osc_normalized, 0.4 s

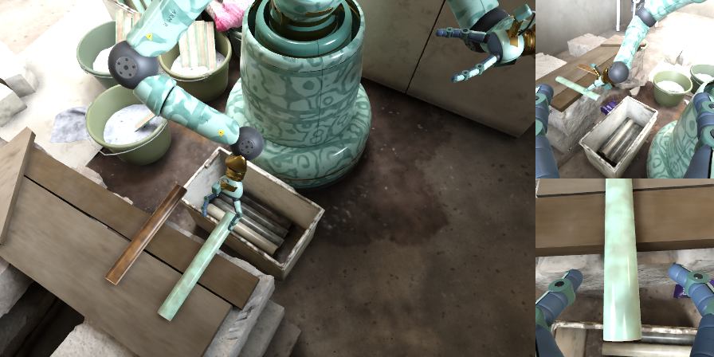R 423 -310 393, 55 -54 -64, -70 -71 0, 53, tips 0 -32 96, 0 32 97. L 389 100 704, -23 -96 -18, -97 24 -4, 83, tips 0 50 96, 0 -49 97. Camera 753 -265 1136, -47 9 -88, 25 97 -3

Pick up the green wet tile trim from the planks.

[0.136, -0.115, -0.218, 0.001, 0.002, -0.014, -0.29, 0.000, 0.000, 0.000, 0.000, 0.000, 0.000, 0.000, 0.000, 0.000, 0.000, 0.000, 0.000, -1.00, 0.000, 0.000, 0.000, 0.000, 0.000, 0.000]
